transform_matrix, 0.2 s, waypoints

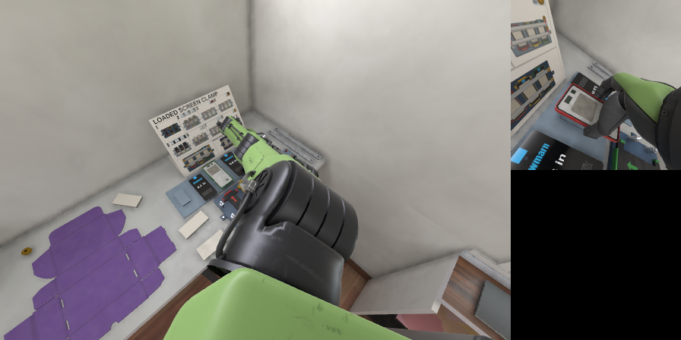R 366 -699 72, -1 0 -100, -44 -90 1, 62, tips 15 8 125, 24 85 125, 7 85 125, -10 42 56. Base. Head -68 53. Camera 78 -70 775, 23 -56 -79, -93 -37 0
matrix: 0.900 -0.436 -0.010 0.366 -0.436 -0.900 -0.003 -0.699 -0.008 0.008 -1.000 0.072; gripper: 0.062; thumb: 0.015 0.008 0.125; index: 0.024 0.085 0.125; middle: 0.007 0.085 0.125; ring: -0.010 0.042 0.056
base: 0.000 0.000 0.000
head: -1.191 0.918

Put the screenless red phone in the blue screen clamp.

matrix: 0.901 -0.434 -0.005 0.366 -0.434 -0.901 0.000 -0.698 -0.005 0.003 -1.000 0.096; gripper: 0.047; thumb: 0.016 0.028 0.123; index: 0.023 0.074 0.125; middle: 0.006 0.076 0.123
head: -1.188 0.918
